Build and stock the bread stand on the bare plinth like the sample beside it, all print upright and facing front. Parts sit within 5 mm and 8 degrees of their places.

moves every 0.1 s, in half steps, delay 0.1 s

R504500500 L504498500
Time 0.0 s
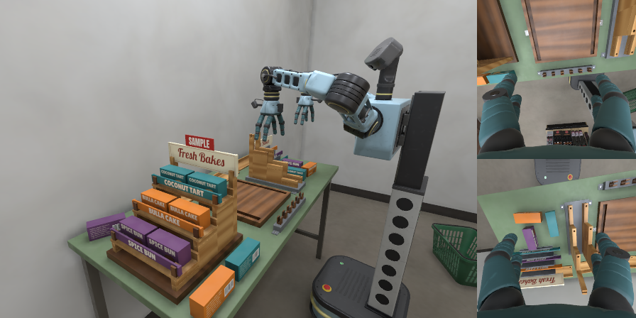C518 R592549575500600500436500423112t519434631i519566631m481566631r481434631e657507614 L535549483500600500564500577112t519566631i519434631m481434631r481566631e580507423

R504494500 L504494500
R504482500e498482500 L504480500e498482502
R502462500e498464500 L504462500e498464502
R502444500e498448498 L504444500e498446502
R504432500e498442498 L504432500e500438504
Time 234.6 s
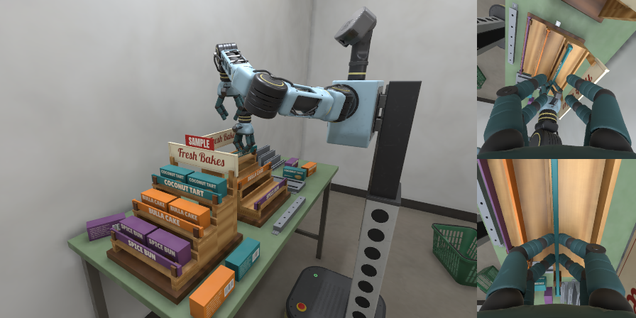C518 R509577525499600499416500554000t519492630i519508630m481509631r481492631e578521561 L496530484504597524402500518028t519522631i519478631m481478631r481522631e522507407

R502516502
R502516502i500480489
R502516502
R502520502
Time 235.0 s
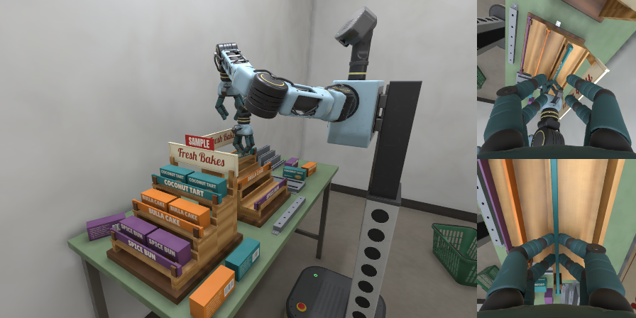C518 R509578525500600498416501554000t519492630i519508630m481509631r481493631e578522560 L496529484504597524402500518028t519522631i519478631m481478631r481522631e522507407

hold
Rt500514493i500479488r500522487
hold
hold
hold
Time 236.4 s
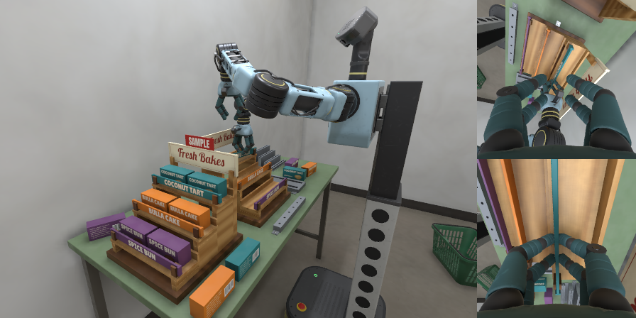C518 R508579525501600499416501554000t518492630i519508630m481509631r481492631e577522558 L496530484504597524402500518028t519522631i519478631m481478631r481522631e522507408

R504502498
hold
R508502496
R510504496
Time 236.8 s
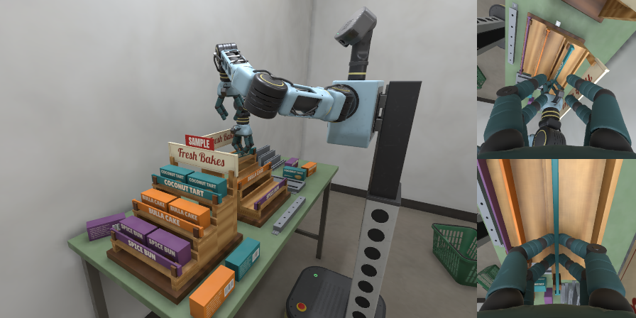C518 R508579525501600499416501554000t518492630i519508630m481509631r481492631e578522558 L496530484504597524402500518028t519522631i519478631m481478631r481522631e522507408

R510504496
hold
R506506500
hold
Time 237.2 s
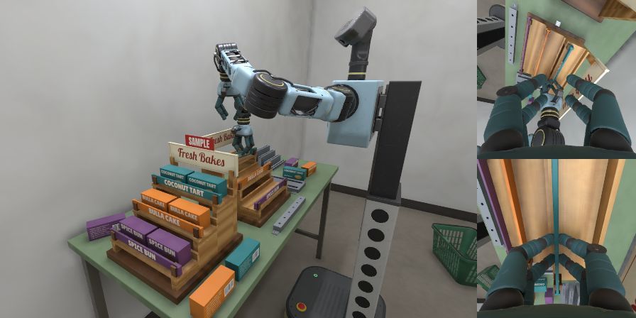C518 R509579525500600499416501554000t518492630i519508630m481509631r481493631e578522559 L496530484504597524402500518028t519522631i519478631m481478631r481522631e522507407

R504508502
R502508502
R504512502
R504514502
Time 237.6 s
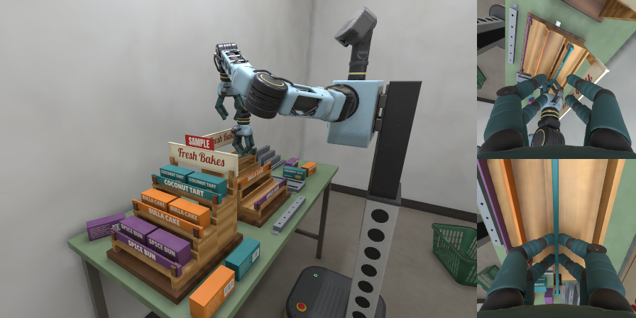C518 R509579525500600499416501554000t519492630i519508630m481509630r481492631e578522559 L496530484504597524402500518028t519522631i519478631m481478631r481522631e522507407

R504516502
hold
R504516502
R502500502
hold
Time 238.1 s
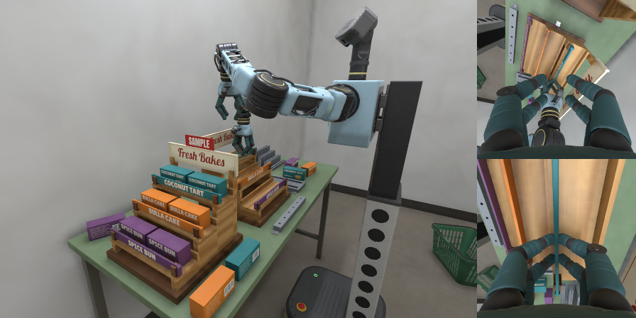C518 R509579525500600499416501554000t519492630i519508630m481508630r481493631e578522559 L496530484504597524402500518028t519522631i519478631m481478631r481522631e522507408

hold
hold
hold
hold
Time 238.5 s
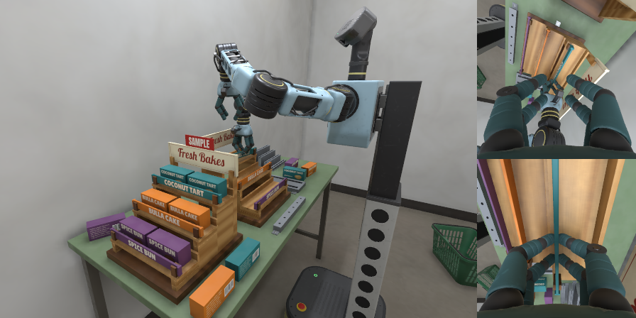C518 R509579525501600499416501554000t519492630i519508630m481508630r481492631e578522559 L496530484504597524402500518028t519522631i519478631m481478631r481522631e522507408

hold
R504500504
R504500506
R502500510
hold
